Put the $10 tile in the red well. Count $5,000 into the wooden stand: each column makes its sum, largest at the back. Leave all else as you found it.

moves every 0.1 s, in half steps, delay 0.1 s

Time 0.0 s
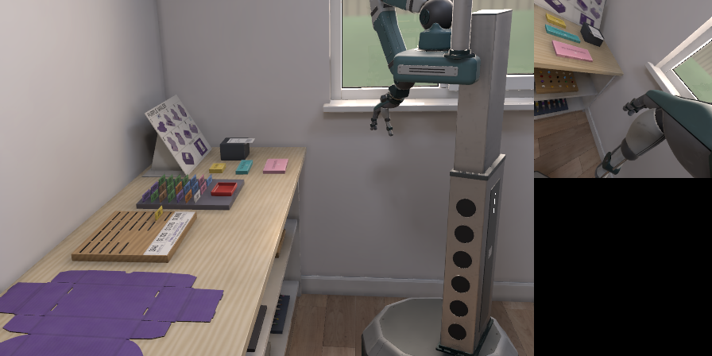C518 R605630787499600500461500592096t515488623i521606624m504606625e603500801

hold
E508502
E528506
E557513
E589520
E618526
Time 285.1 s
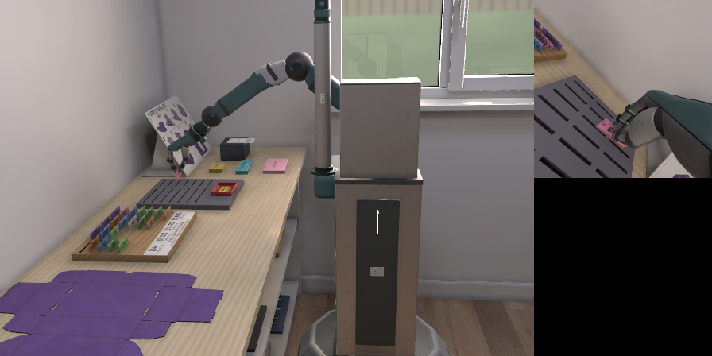C518 R410650754489599506402488513000t515540624i524553626m506554625e522562736

R411500543504500499500
R417500538505500505500
R420500536506500511500
R447502526506500511500
R479502511
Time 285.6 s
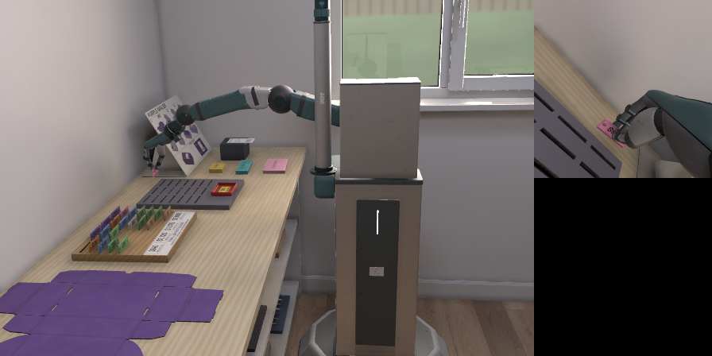C518 R386650764488599510402487512000t515540624i524553626m506554625e507592741

hold
R500500500500500502500
hold
B498500500
B492500500
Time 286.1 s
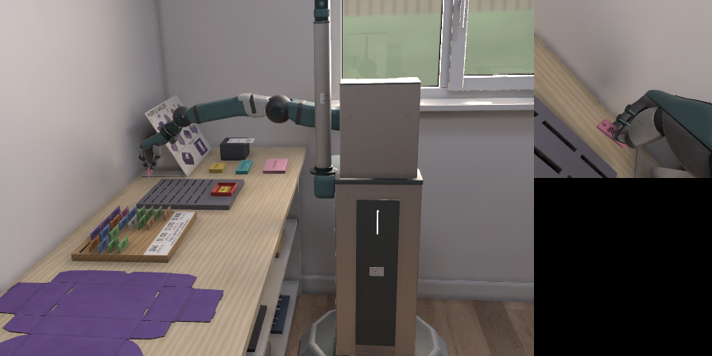C518 R383651766485598511402484512000t515540624i524553626m506554625e506597741

B484500500
B476500500
B470500500
B463500500
B456500500
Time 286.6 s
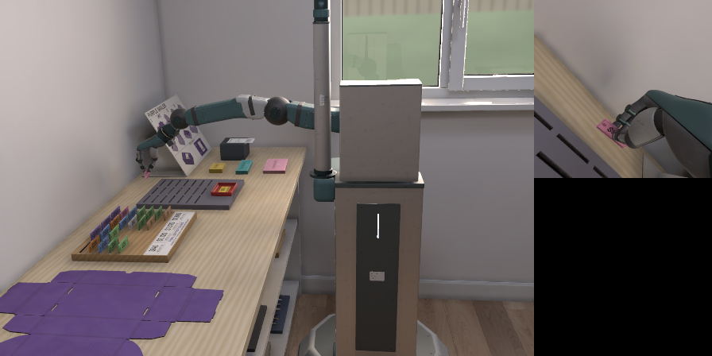C518 R382651756485598511402484512000t515540624i524553626m506554625e505597731

B451500500
B446500500
B441500500
B437500500
B434500501
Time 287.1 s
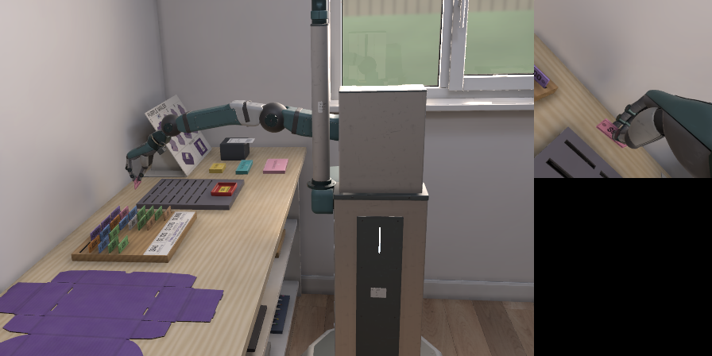C518 R378651728485598511402484512000t515540624i524553626m506554625e501597704

B431500501
B430500500
B429500500
B429500500
B430500500
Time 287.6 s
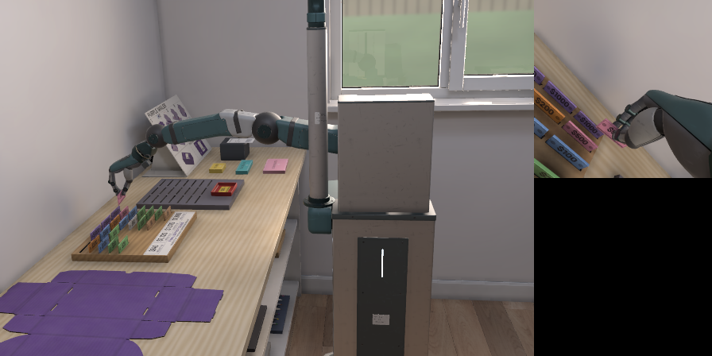C518 R373651691485598511402484512000t515540624i524553626m506554625e496597666

B432500500
B434500500
B438500500
B442500500
B446500500
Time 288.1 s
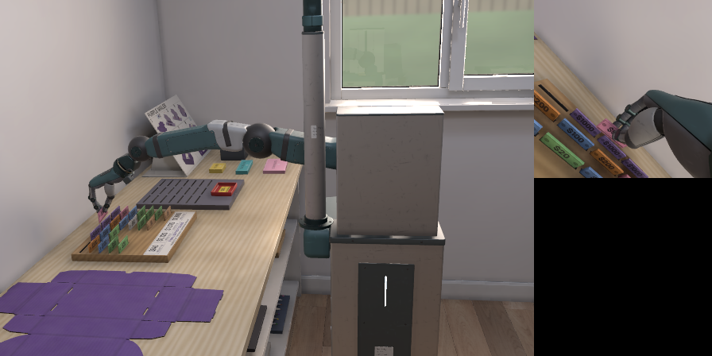C518 R368651654485598511402484512000t515540624i524553626m506554625e491597630

B451500501
B457500501
B464500500
B471500500
B477500500
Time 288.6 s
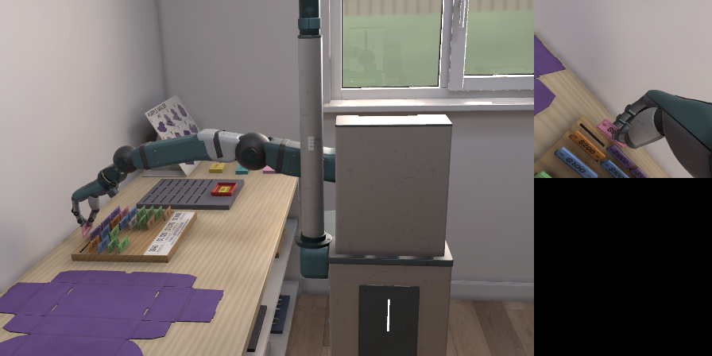C518 R364651630485598511402484511000t515540624i524553626m506554625e487597604

B485500500
B493500500
hold
hold
hold
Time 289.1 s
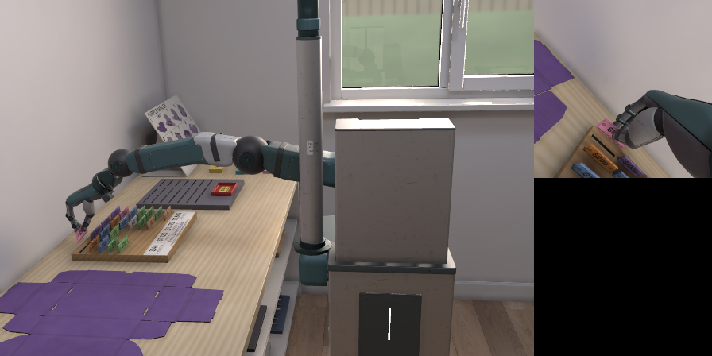C518 R363651621485598511402484511000t515540624i524553626m506554625e486597597

R502502502
R508518515500504502500
R512532529499506504500
R505532522499504504500
R495528507
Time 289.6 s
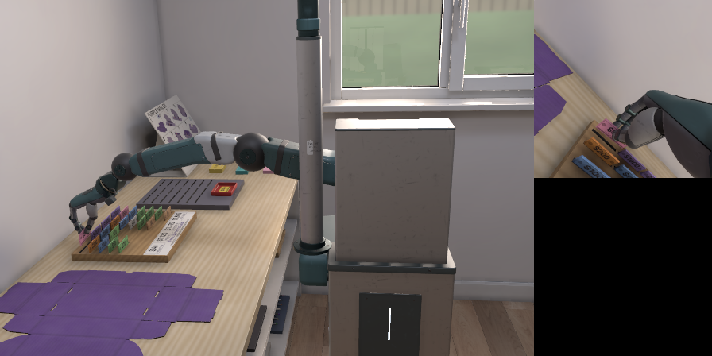C518 R364654624484598511403482514000t515540624i524553626m506554625e487595598

R490522501
R490516501500500502500
R494510497
R497508494500500500500
R499510496
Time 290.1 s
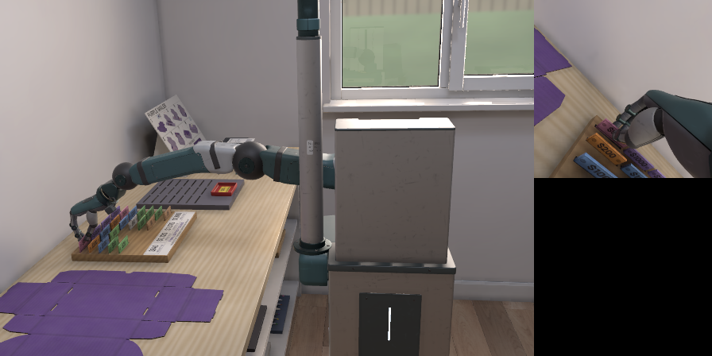C518 R362660625482598511403481514000t515540624i524553626m506554625e486601599

R502512500
R502508500
hold
hold
Rt501503499i500498499m500499499
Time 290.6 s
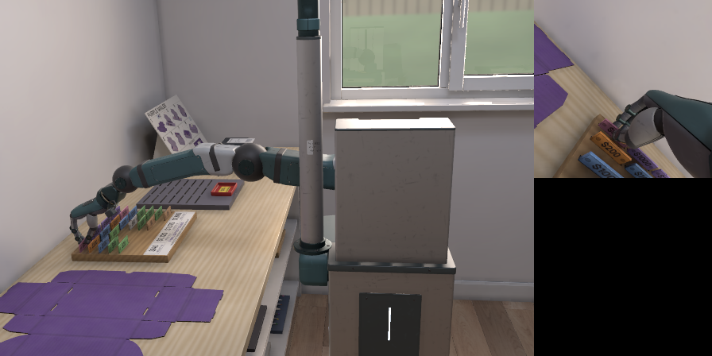C518 R363662625483598511403481514000t515540624i524553626m506554625e485602599

Rt501500500i501500500m500499500
Rt500498500i500502500m500502500
Rt500496500i500504500m500504500
Rm500504500
R500500500t500498500i500504500
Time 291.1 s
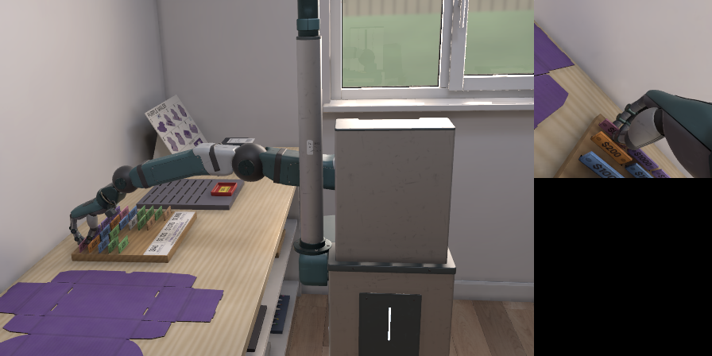C518 R363662625483598511403481514004t515537624i524555625m506556625e485602599

hold
Ri499501500
R500492500
R500478500
R502454500t500488500i500512500m500512500
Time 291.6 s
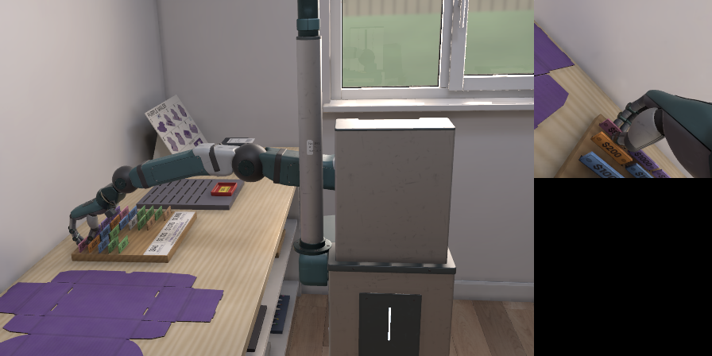C518 R362662625483598511403481514009t515535624i524559625m506559625e485602599

R502428500498502500500t500484500i500516500m500516500
R514416498495504497500m500513500
R532420498492504489500i500506500
R552430495492504485500
R567444491494504487500
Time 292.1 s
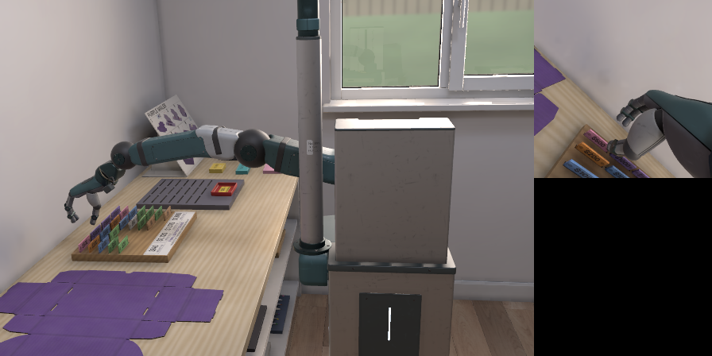C518 R366644624486599508403485517039t515520624i524574626m507574625e488591598

R577452489494504489500
R581456491495504491500
R580456491494504489500
R579456489494504489500
R561466491497504490500
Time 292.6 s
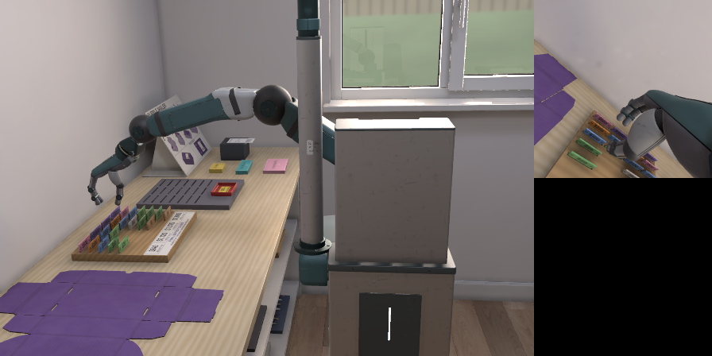C518 R386631622496600503402496522040t515519624i524574626m507574625e502564596

R530484498
hold
hold
R500500500500500500500
hold
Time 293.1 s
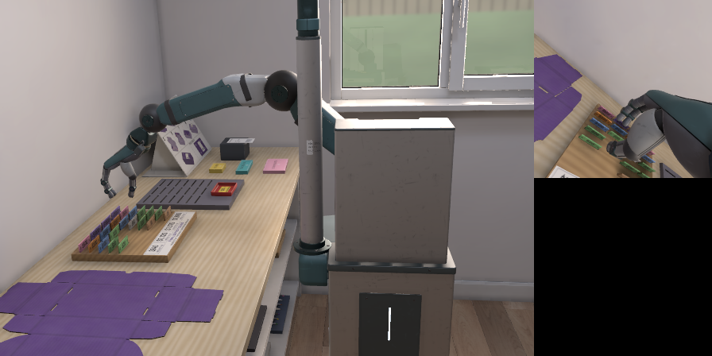C518 R395626620500600501403500523040t515519624i524574626m507574625e508557595

hold
hold
hold
hold
hold
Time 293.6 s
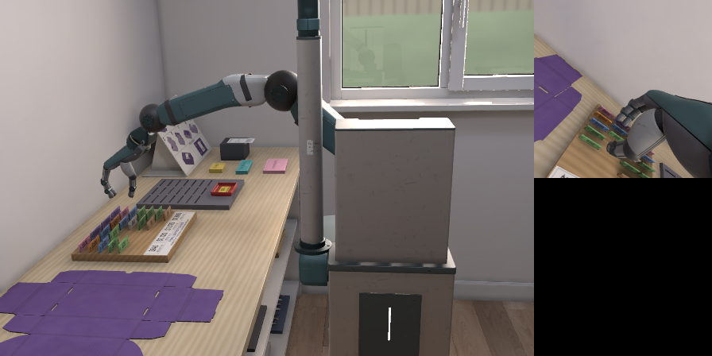C518 R395626620500600501403500523040t515519624i524574626m507574625e508557595

hold
hold
hold
hold
hold
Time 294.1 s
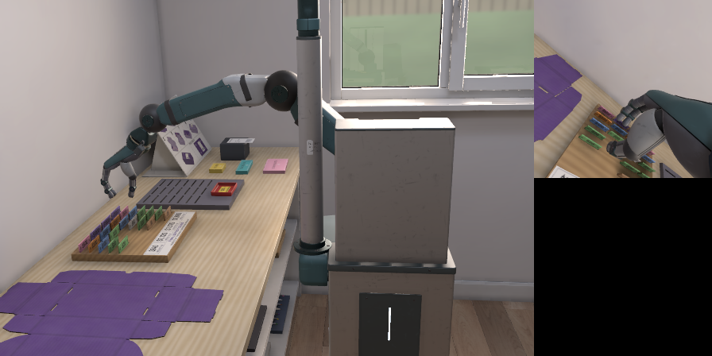C518 R395626620500600501403500523040t515519624i524574626m507574625e508557595

done
